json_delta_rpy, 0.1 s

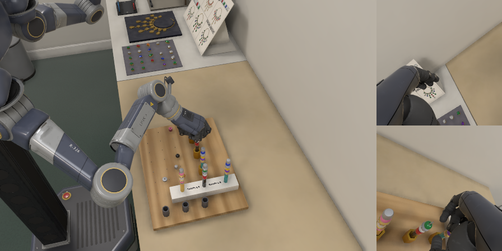R 559 -147 152, 4 2 -100, 92 -38 3, 13, tips 17 27 106, 17 67 108, 6 43 74, -10 40 65, -22 39 58. L 505 339 416, 0 0 -100, -100 0 0, 96, tips 15 12 123, 21 -106 124, 4 -106 125, -13 -107 122, -28 -104 102. Base. Camera 390 -814 974, 15 65 -74, 97 -23 -1

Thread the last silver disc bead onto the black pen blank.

{"right": {"position": {"x": -16.1, "y": -8.4, "z": -8.3}, "rotation": {"roll": -0.1, "pitch": -0.1, "yaw": 10.0}, "grip": 0.14}}
